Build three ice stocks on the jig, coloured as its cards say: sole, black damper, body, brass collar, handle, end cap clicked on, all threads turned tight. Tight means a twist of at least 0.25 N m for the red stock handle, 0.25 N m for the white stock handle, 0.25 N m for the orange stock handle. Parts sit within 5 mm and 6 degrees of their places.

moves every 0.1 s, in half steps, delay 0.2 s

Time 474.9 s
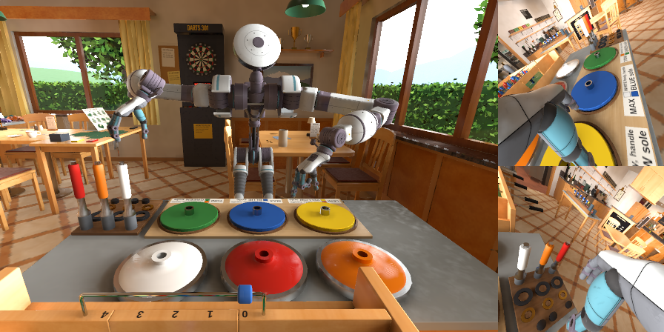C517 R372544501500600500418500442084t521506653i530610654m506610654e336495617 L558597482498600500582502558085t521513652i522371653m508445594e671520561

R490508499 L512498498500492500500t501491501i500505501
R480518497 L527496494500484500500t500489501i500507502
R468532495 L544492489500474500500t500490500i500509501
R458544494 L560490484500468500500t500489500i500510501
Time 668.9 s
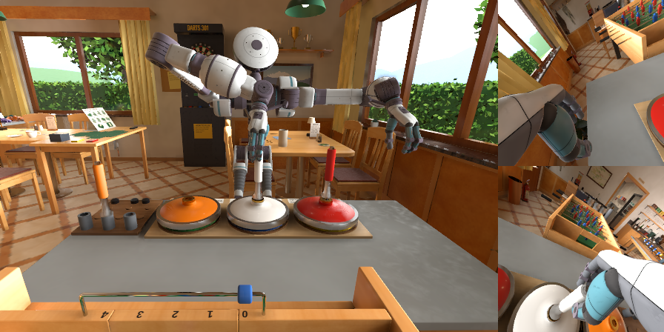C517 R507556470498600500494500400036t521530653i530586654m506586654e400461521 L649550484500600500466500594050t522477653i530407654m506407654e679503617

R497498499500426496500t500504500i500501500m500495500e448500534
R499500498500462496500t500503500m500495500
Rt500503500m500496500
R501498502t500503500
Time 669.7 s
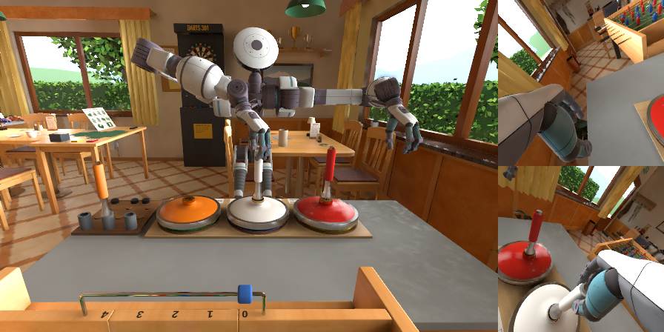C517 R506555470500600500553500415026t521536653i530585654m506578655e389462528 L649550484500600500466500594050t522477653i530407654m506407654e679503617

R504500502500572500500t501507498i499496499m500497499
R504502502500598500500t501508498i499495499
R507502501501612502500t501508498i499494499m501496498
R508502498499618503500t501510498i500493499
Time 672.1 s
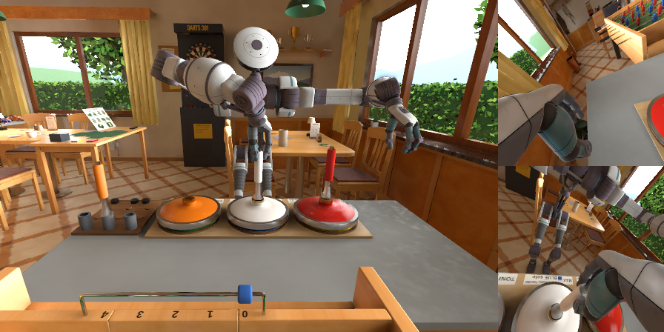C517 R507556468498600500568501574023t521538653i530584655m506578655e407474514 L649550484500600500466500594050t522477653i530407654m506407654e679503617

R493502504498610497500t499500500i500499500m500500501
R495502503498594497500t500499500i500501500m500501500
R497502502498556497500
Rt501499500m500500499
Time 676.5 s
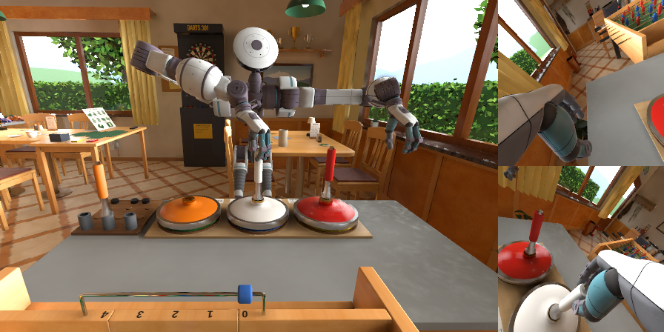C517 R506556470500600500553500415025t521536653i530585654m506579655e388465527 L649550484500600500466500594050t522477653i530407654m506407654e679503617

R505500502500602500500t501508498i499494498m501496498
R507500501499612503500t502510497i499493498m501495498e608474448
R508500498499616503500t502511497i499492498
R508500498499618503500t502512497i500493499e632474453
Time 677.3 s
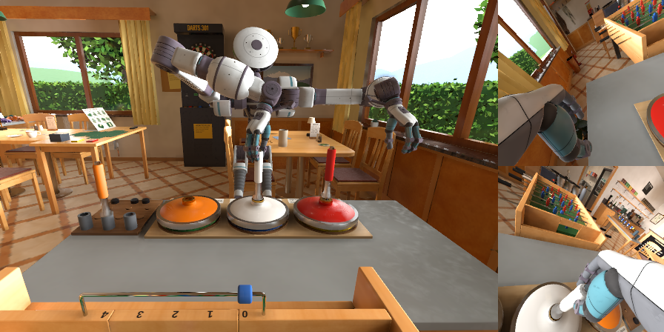C517 R507556470502600500427501431023t520537652i530583654m506578654e424463511 L649549484500600500466500594050t522477653i530407654m506407654e679503617

R503500494499618503500e588490489
R502500492499618503500
R500500491501620502500e532534484
R500500491502620499500t505512497m500495498e513534486
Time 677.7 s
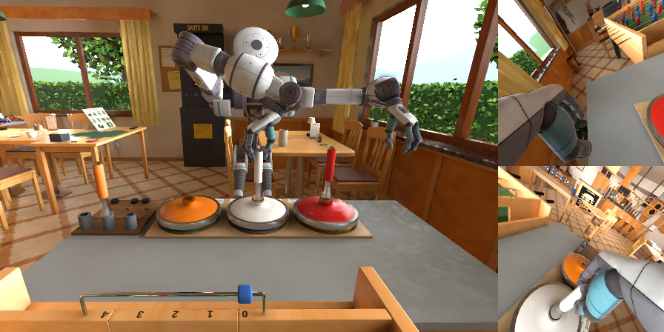C517 R508556470501600499400501508023t519538652i530583654m506578654e440463508 L649550484500600500466500594050t522477653i530407654m506407654e679503617

R498500492500618500500e492530491
R495500491502618499500e471530493
R493500492502618499500e452522500
R492500493502620499500e425524506
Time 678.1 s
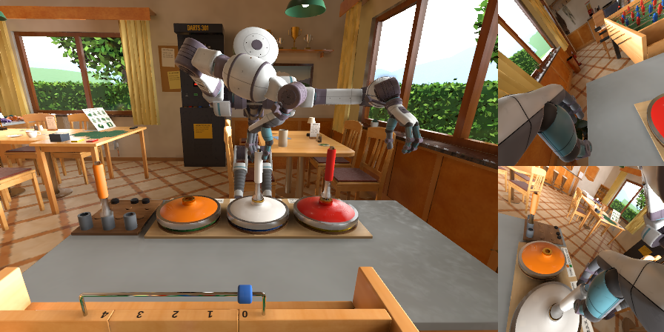C517 R508556469500600499438500578023t520538652i530584654m506578654e440469506 L649549484500600500466500594050t522477653i530407654m506407654e679503617

R493500495499620498500e407522511
R491500496501620497500e397506521
R490500499501620497500
R491500500501620497500
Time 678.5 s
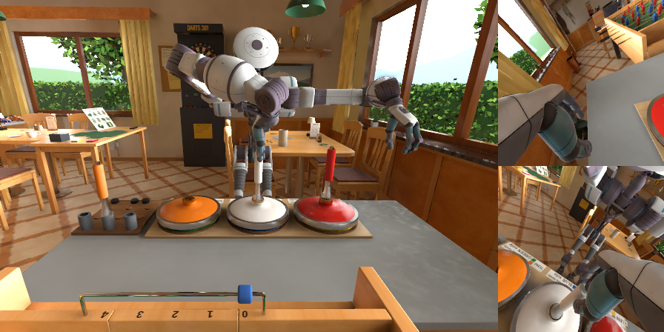C517 R507556468499600499516501599023t521538652i530584654m506578654e424472508 L649550484500600500466500594050t522477653i530407654m506407654e679503617

R492500502499618498500e393464554
R492500502498618497500t503510498e407444562
R493500504498618497500t501504499i500497499m500498499e427426566
R494500506498616497500t499500500i499500500m500501500e462400567
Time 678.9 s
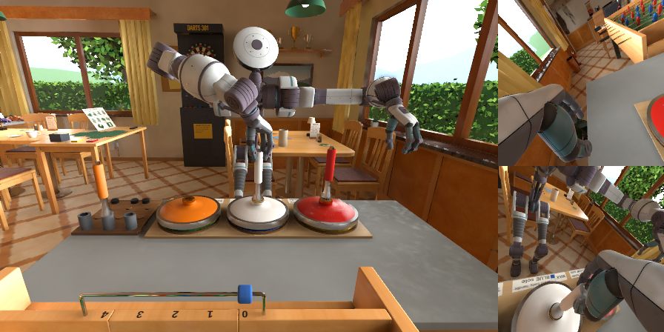C517 R506557468498600500584501555023t521538652i530585654m506578654e405464518 L649550484500600500466500594050t522477653i530407654m506407654e679503617

R495500503498586497500t500499500i500501500
R497498502498544497500t501499500
Rt501499500m500499500
Rt500498500i500502500m500501499
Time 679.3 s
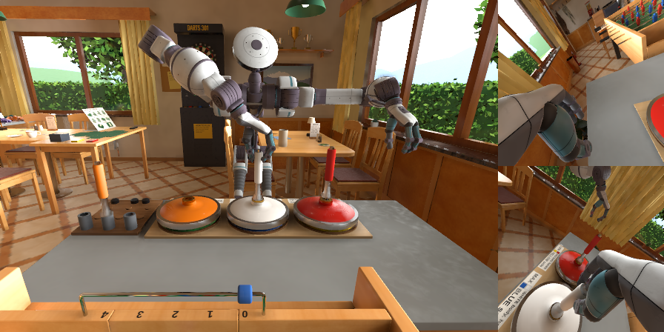C517 R506556469500600500599500490026t520537653i530587655m505581655e401448528 L649549484500600500466500594050t522477653i530407654m506407654e679503617

Rt500496500i500504500m500502499
Rt500497500m500503499
hold
R502500499500474500500i500499500m501500500
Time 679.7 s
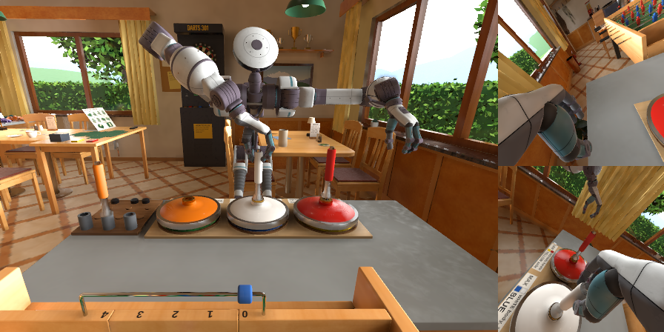C517 R505557469500600500599500488032t521534653i530589655m505583654e400448528 L649550483500600500466500594050t522477653i530407654m506407654e679503617

R502502496501432502500t500498500i500498500m500502501
R499504494501402502500t501497501i500497500
R501504493500392500500
R504500495502392499500i500498500m500501500e570562442
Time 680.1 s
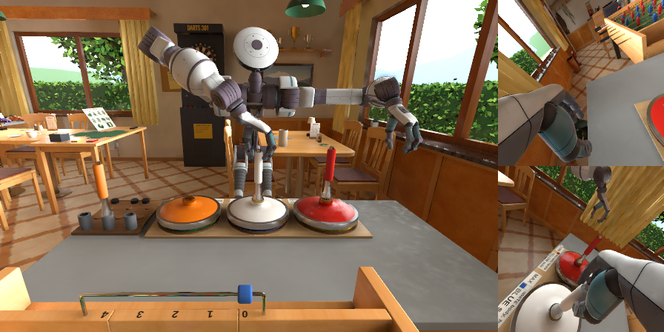C517 R506556469500600500599500517034t521533653i530589655m506585654e400461522 L649549484500600500466500594050t522477653i530407654m506407654e679503617

R505500497503392501500t500499500i499497500
R506498499502392503500
R504502500500392504500
R505500497499390503500i500498500e605512466
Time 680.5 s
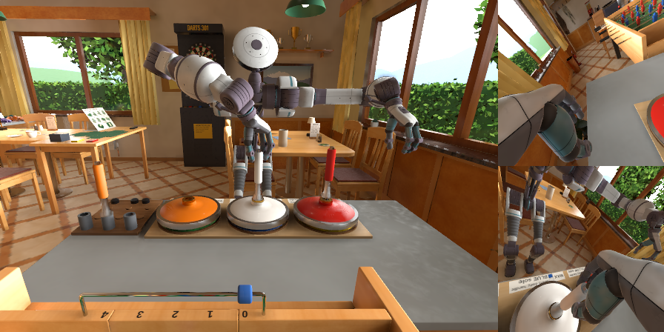C517 R506556468501600500560500580036t521530653i530587655m505586655e415472511 L649549484500600500466500594050t522477653i530407654m506407654e679503617

R505500497499390503500
R505500502500392504500i500498499
R505500502500392504500e575488490
R504500502499392503500i500498499
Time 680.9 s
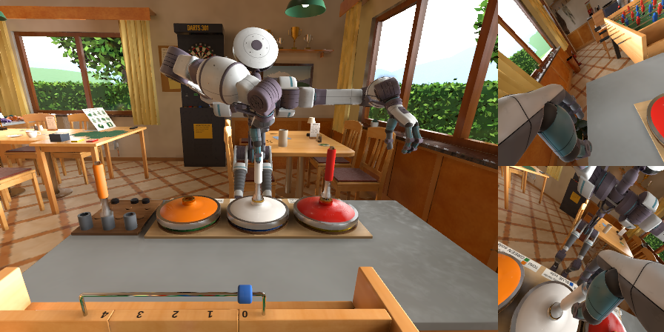C517 R507557468502600500488501599036t521530653i530587655m505586655e432474506 L649550483500600500466500594050t522477653i530407654m506407654e679503617

R504498502499392503500
R502500503498392504500e526470506
R504500502498390504500
R503498505498390501500i500500501
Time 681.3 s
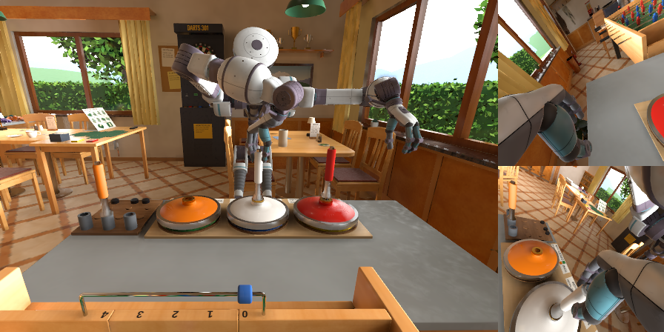C517 R507557468501600501423500564036t521530653i530585654m505586655e440470506 L649550484500600500466500594050t522477653i530407654m506407654e679503617

R501498506498392501500t500501500i500502501e478464515
R500498504498392501500t500504500i500501500m500496500
R499498503498392501500t500505500m500495500
R499500503498418501500t500505500m500495500
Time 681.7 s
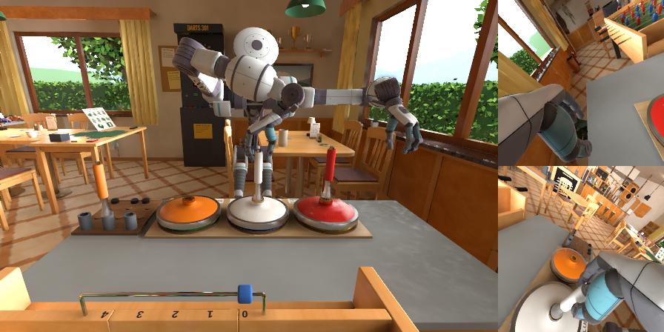C517 R508557469500600501400500494036t521530653i530586655m505586655e436463508 L649549484500600500466500594050t522477653i530407654m506407654e679503617

R499498503497458499500t500505500m500495500
Rt500504500m500495500
Rt500503499i500498500m500499499
R500500500500500500500t500507498i500495500m501498499
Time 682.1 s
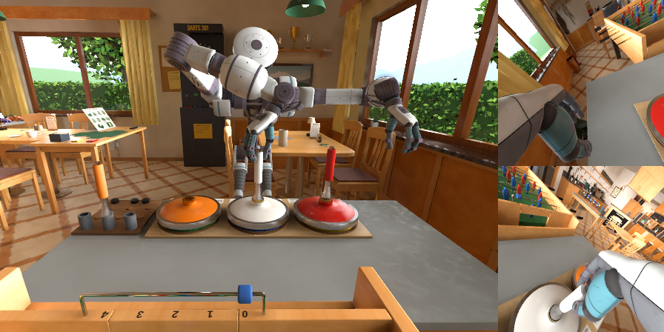C517 R507556470500600500414500449027t522536654i530586654m505580655e429461511 L649549484500600500466500594050t522477653i530407654m506407654e679503617

Rt501511497i500493499m501497498
R499500498500510500500e509496500
R498500497500546500500t500509498m500495499e532506491
R500500496500582500500
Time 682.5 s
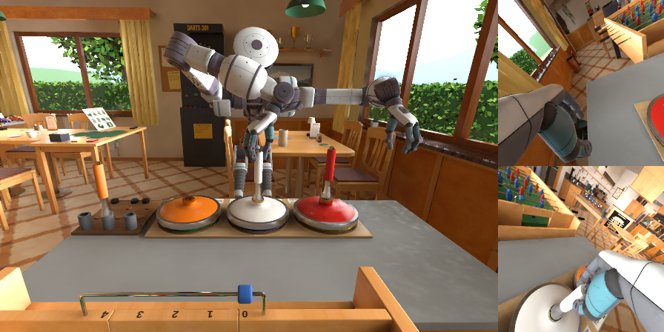C517 R508557470500600500414500449024t522537653i530584655m506580654e430461511 L649550484500600500466500594050t522477653i530407654m506407654e679503617

R500502496500600500500t502511497i500495499
R500502496502604499500t505513497i500494499e541530484
R499500494503606501500t507514497m500495498
R497500495503606501500i499494498m500494497
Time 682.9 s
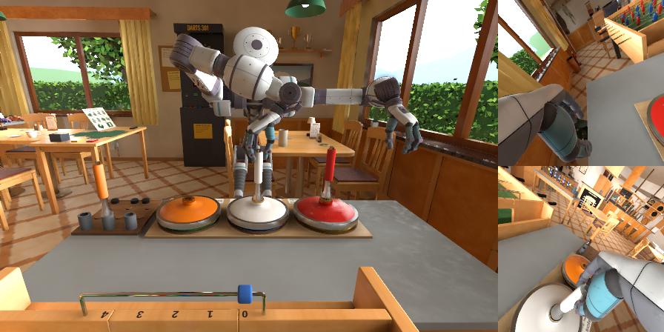C517 R507557469500600499400500502023t517537653i530583654m506579655e438465507 L649550484500600500466500594050t522477653i530407654m506407654e679503617

R498502497500606500500t508514496
R498502497500606500500e485526494
R496502498502606499500
R496500498502600499500
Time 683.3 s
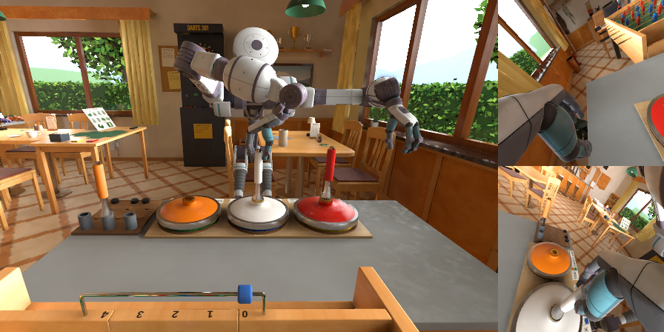C517 R507557468500600499427501569023t519538653i531582654m505581654e439472505 L649550484500600500466500594050t522477653i530407654m506407654e679503617

R497500499502576499500
R500500500500484500500e509496500
R503500501t505512497m501491497
hold
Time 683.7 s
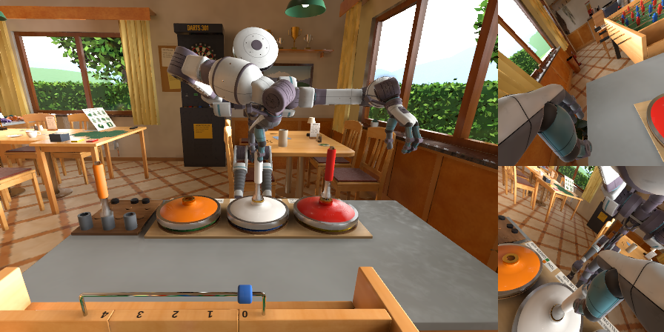C517 R506557468499600500477500597023t521539652i530582654m505582655e434474505 L649549484500600500466500594050t522477653i530407654m506407654e679503617

R499500498500500500500t499511497
hold
Rt498508498i500495499m501494498
R500500500500496500500t500503500i500498500m500498500
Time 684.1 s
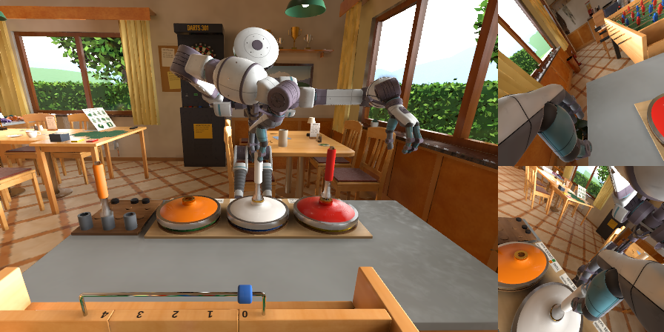C517 R507557468499600499458500591022t525539653i530583654m505581654e436473505 L649550484500600500466500594050t522477653i530407654m506407654e679503617

R499500498502494499500t501500500i500501500m500501500
R499500498502492499500t501500500
R499502498502490499500t500499500i500501500
R500500500500490500500i500501500m500501500
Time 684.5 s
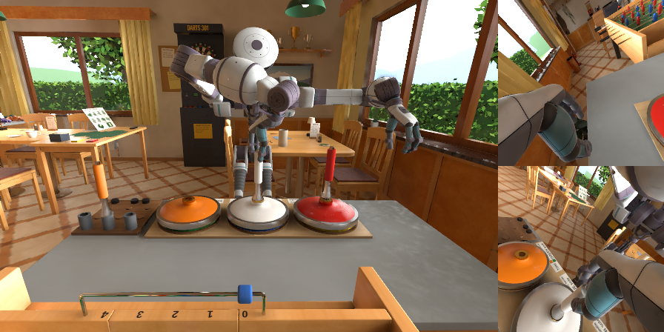C517 R507557468500600500456500590025t526538653i530584654m505582655e436473505 L649550484500600500466500594050t522477653i530407654m506407654e679503617

R500500500500492500500t500497500i500503500m500503500
R500500500t500496500
R500502500500498500500t500498500i500501500
Rt498497500m501502500
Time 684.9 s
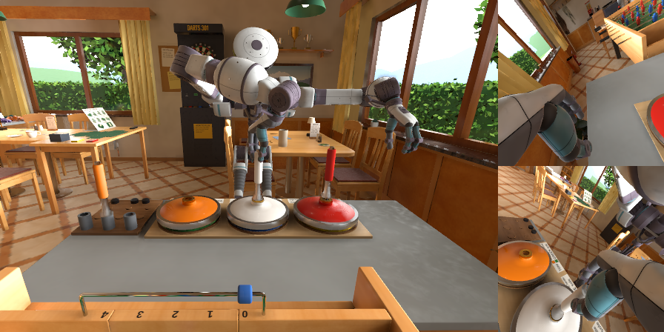C517 R507557468500600500451500587029t526536653i530586654m505584655e437473505 L649550484500600500466500594050t522477653i530407654m506407654e679503617

R500500500t497497500
Rt496501500m501497499
R501498502t497505500i500497500m500493499
R502500503t498509500i500493501m500490500
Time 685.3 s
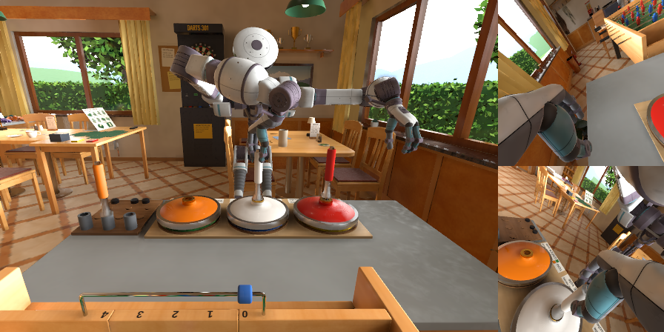C517 R507557468500600500450500587034t524532653i530587654m506586655e437473505 L649550484500600500466500594050t522477653i530407654m506407654e679503617

Rt500504500i500490500m500501500
Rt500499500i500495500m500499500
Rt500509497i500496498m500496498
Rt501519495i499491497m500492498
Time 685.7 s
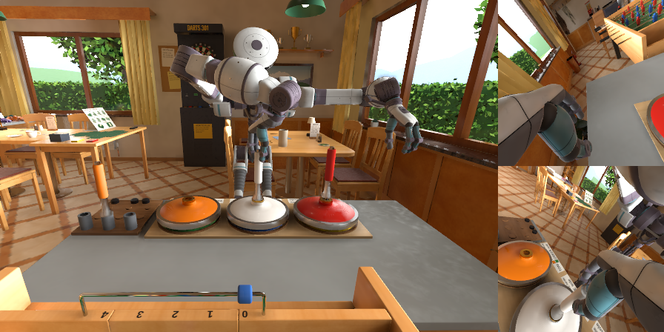C517 R507556469500600500451500587026t522536654i530582655m506582655e437473505 L649549484500600500466500594050t522477653i530407654m506407654e679503617

R502500499500510500500t502522493i499489496
R500500500500520500500t501517495i499490497
R500500500500526500500t502518495i500489497
R500500500499526498500t503520493i500488496m501493497
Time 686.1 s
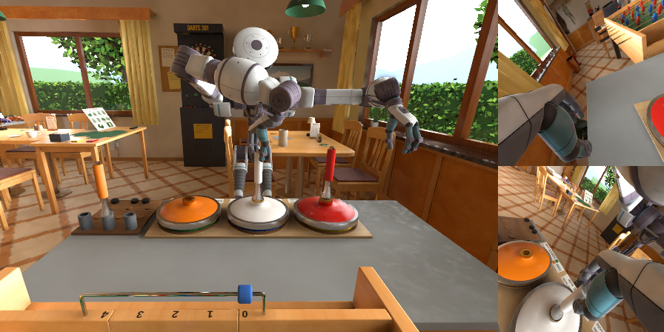C517 R507557468500600500454500589023t521538653i530582654m506580655e436474505 L649550484500600500466500594050t522477653i530407654m506407654e679503617

R502500499499526498500t505523493i499487496m501491497
R503500501500524500500t506524492i499486496
R502498499500520500500m500490496
R503498501500514500500i498487496
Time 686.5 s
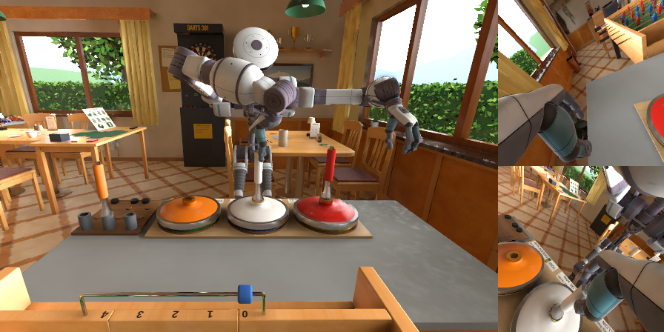C517 R507557468500600500471500596023t518538653i531581654m506581655e433475505 L649549484500600500466500594050t522477653i530407654m506407654e679503617

R503498501500510500500
R503498501500510500500t509524492
R504498500499510498500
R504498500499510498500
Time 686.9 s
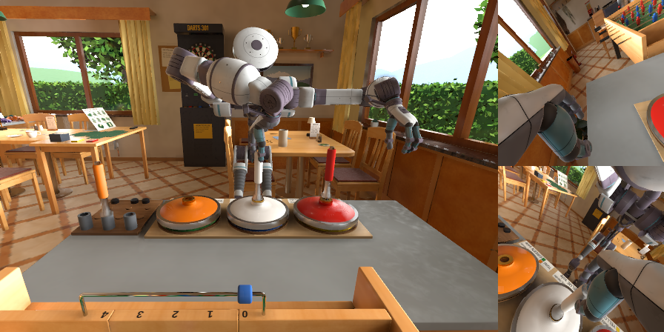C517 R506557468500600500479500598022t517539652i531581654m505581655e432475505 L649550483500600500466500594050t522477653i530407654m506407654e679503617

R504498500500510500500t510523492
R504498500500510500500
R504498500500510500500
R504498500499510498500t511523493
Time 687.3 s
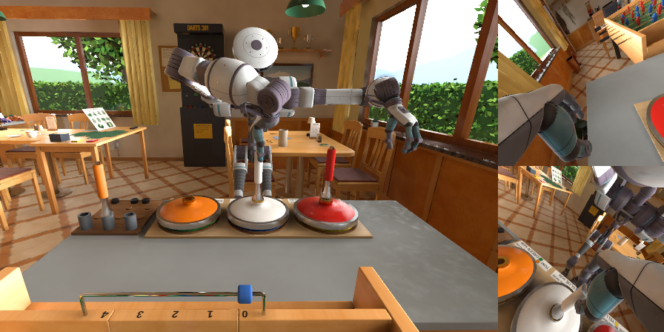C517 R506557468500600500485500599022t517539652i531581654m505581655e431475506 L649549484500600500466500594050t522477653i530407654m506407654e679503617

R500500500500498500500
hold
hold
hold
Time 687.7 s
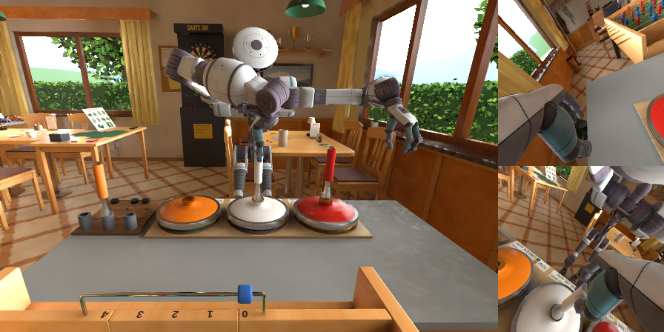C517 R506557468500600500485500599022t519539652i531581654m505581655e431475505 L649549484500600500466500594050t522477653i530407654m506407654e679503617

hold
R503500501500500500500t508518495i499490497m501492497
R503500501500496500500t503506499i499497499m500497499
R502500499500494500500t499500500i500501500m500501500
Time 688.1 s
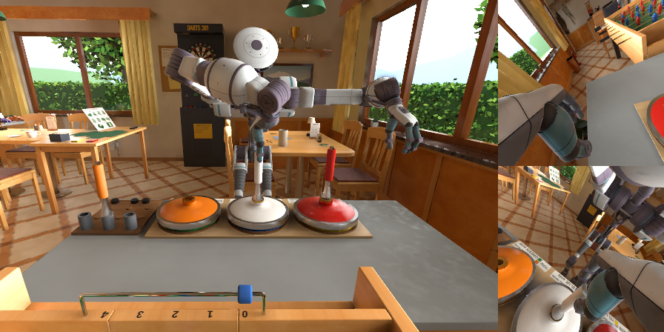C517 R506557468500600500485500599022t520539652i531581654m505581655e431475506 L649549484500600500466500594050t522477653i530407654m506407654e679503617

R500500500500492500500t499500500
R500500500500492500500t500499500m500501500
R500500500500492500500i500501500m500501500
Rt500497500i500503500m500503500
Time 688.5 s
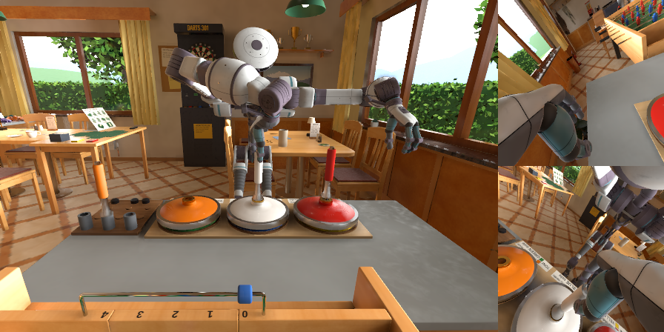C517 R506557468500600500480500598026t519537653i531583654m505583655e432475505 L649550484500600500466500594050t522477653i530407654m506407654e679503617

Rt500491500i499507500m500507500
Rt501488500i499510500m501509500
hold
Rt501495500i500503500
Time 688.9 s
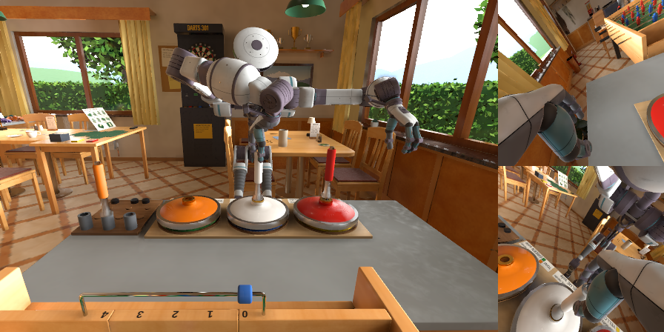C517 R506557468500600500477500597037t520531653i531588654m505588655e432475505 L649550484500600500466500594050t522477653i530407654m506407654e679503617

R500498500t501499500i500499500m500500499
R500488500t501498500i500499500m500501499
R500472500m500501500
R500450500
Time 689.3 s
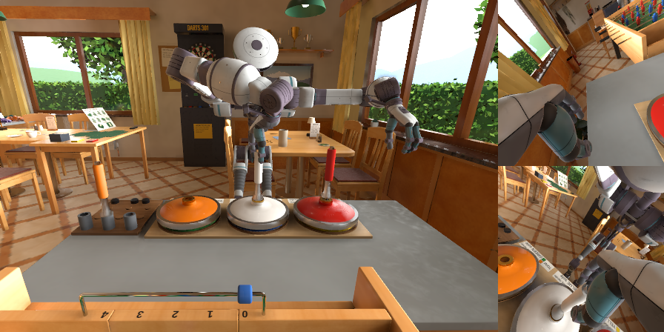C517 R506556468500600500477500597048t521524653i530593654m506592654e432475505 L649550484500600500466500594050t522477653i530407654m506407654e679503617

R501434502
R501416502e501456513
R497402502e498450517
R487390498e494444522
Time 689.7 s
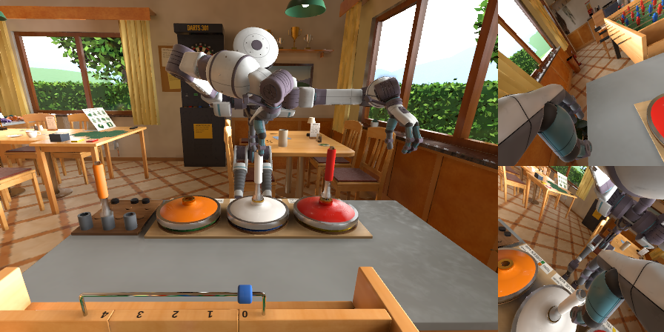C517 R506546468500600500477500597050t521523653i530593654m506594655e432469507 L649550484500600500466500594050t522477653i530407654m506407654e679503617

R475390496
R452398493
R428416490500500500500
R404446485e441474526
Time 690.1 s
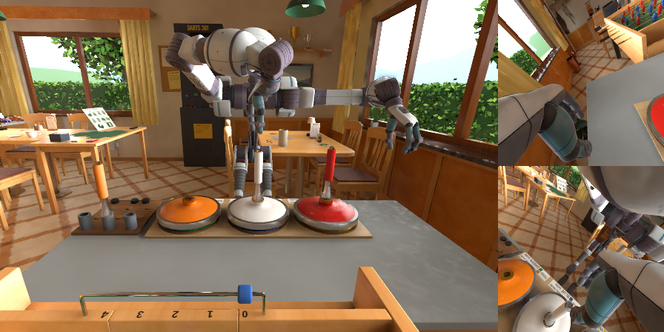C517 R503524468500600500477500597050t521523653i530593654m506594655e429458512 L649550484500600500466500594050t522477653i530407654m506407654e679503617

R390474484500498500500e439472530
R384500483501486502500e448466534
R385514484501470502500e461458536
R387524484499452503500e467460535
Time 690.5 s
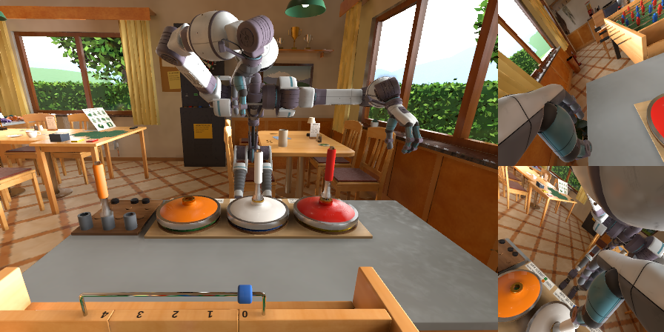C517 R483514465501600500476500597050t521523653i530593654m506594655e417453518 L649549484500600500466500594050t522477653i530407654m506407654e679503617

R387528484499438503500e461470533
R387530484499430503500e449488531
R387528484499428503500e434500533
R385530484498428501500e424508536
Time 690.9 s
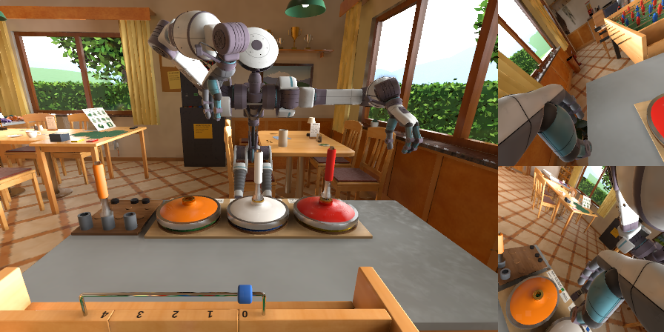C517 R460519462501600500444500583050t521523653i530593654m506594655e408447525 L649550484500600500466500594050t522477653i530407654m506407654e679503617

R385528484498430501500e416510543
R385530484499430503500e413514549
R387530484498428504500e410516556
R389532483497428502500e402528562
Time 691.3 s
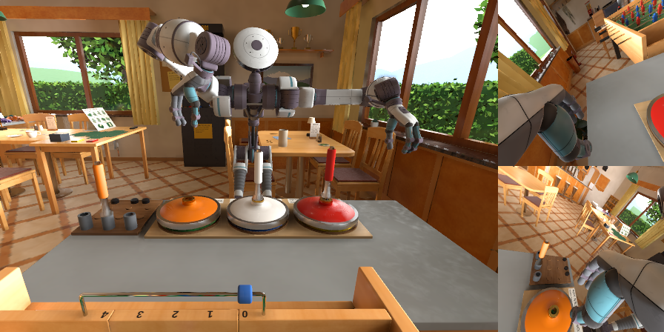C517 R437525459501600500411501546050t521523653i530593654m506594655e391449533 L649550484500600500466500594050t522477653i530407654m506407654e679503617

R387528484498428501500e390552569
R384530483498428501500e381580574
R384532483498428501500e383590582
R384530483497430499500e390596590
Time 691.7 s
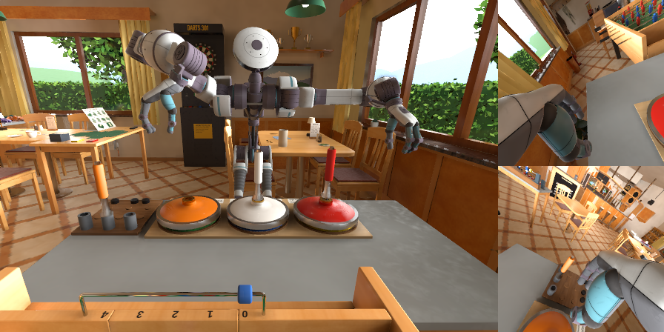C517 R414531456500600501400500497050t521523653i530593654m506594655e370459547 L649550484500600500466500594050t522477653i530407654m506407654e679503617

R387532484497430499500e400600596
R387532484496430500500e412596600
R387532484496428500500
R395532486497428499500
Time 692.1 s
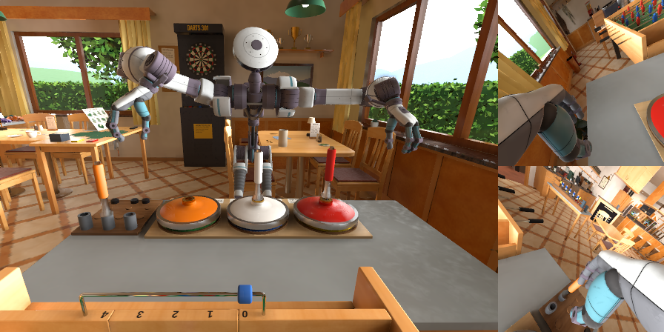C517 R391537452500600501413501450050t521523653i530593654m506594655e350478565 L649550484500600500466500594050t522477653i530407654m506407654e679503617

R408532488497428499500
R431530488497428499500
R451526491497432499500
R473520492495444498500
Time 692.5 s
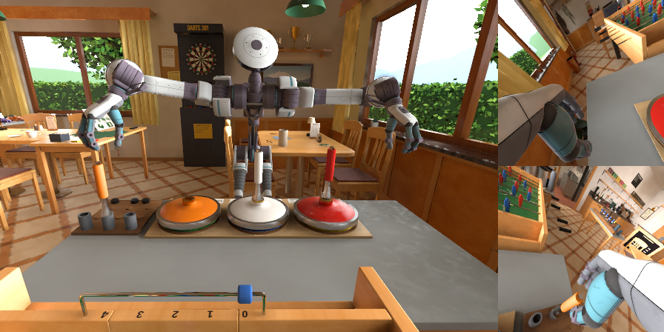C517 R371544450500600501448501415050t521523653i530593654m506594655e341489581 L649549484500600500466500594050t522477653i530407654m506407654e679503617

R488516495495458498500
R499510498497476499500
Re499498503
hold
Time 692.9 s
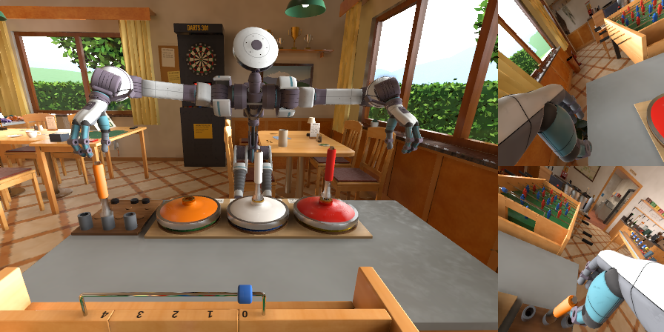C517 R366547449500600500482500402050t521523653i530593654m506594655e339493585 L649549484500600500466500594050t522477653i530407654m506407654e679503617

hold
hold
hold
R500510500
